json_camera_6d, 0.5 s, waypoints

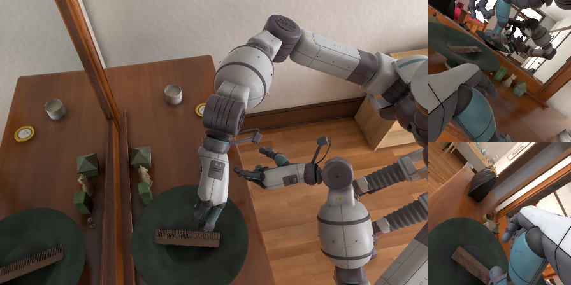R -32 174 819, -33 69 64, -1 67 -74, 34, tips 23 21 138, 24 96 140, 8 54 93. L 115 57 1018, -59 -33 74, 76 -54 37, 59, tips 21 -4 153, 21 -112 155, 9 -54 92. Camera 983, 0 -56 -83
{"right": {"position": [-0.032, 0.174, 0.819], "rotation": [0.942, 0.253, 0.220, -0.008, 0.673, -0.739], "gripper": 0.034, "thumb": [0.023, 0.021, 0.138], "index": [0.024, 0.096, 0.140], "middle": [0.008, 0.054, 0.093]}, "left": {"position": [0.115, 0.057, 1.018], "rotation": [-0.276, -0.775, -0.568, 0.759, -0.539, 0.366], "gripper": 0.059, "thumb": [0.021, -0.004, 0.153], "index": [0.021, -0.112, 0.155], "middle": [0.009, -0.054, 0.092]}}

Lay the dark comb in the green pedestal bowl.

{"right": {"position": [-0.027, 0.167, 0.815], "rotation": [0.930, 0.277, 0.242, 0.001, 0.656, -0.755], "gripper": 0.034, "thumb": [0.024, 0.021, 0.138], "index": [0.024, 0.096, 0.140], "middle": [0.008, 0.054, 0.093]}, "left": {"position": [0.115, 0.057, 1.018], "rotation": [-0.276, -0.775, -0.568, 0.758, -0.539, 0.367], "gripper": 0.059, "thumb": [0.021, -0.004, 0.153], "index": [0.021, -0.112, 0.155], "middle": [0.009, -0.054, 0.092]}}
